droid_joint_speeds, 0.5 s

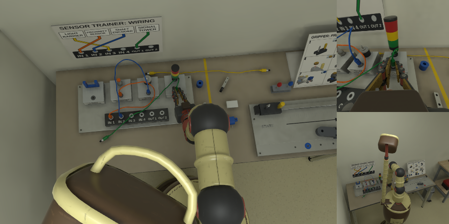R joints -20 16 79 83 -13 -57 5, 545 246 92, 72 47 -52, 51 -86 -7, 14. Torso joints 384. Camera 77 146 1485, 25 8 -96, 30 -95 0

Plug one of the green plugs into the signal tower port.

[0.00, 0.02, 0.00, -0.01, 0.00, 0.00, 0.00, 1.00, 0.000]
